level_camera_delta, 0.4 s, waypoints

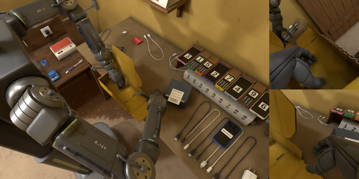R 12 763 434, -42 88 23, 61 9 79, 29, tips 12 18 104, 17 60 105, 3 60 105, -11 61 102, -24 63 92. L -179 803 557, 0 100 0, -65 0 76, 46, tips 13 -10 105, 17 -68 105, 3 -68 105, -11 -69 102, -23 -71 92. Base. Camera 1668, -7 84 54, 100 9 0

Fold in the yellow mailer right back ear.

R460509510498500498501t500500500i501500500m500500500r500500500l500500500 L499512501500500500501t501497500i501497500m500495501r500500500l500501500 B500500500
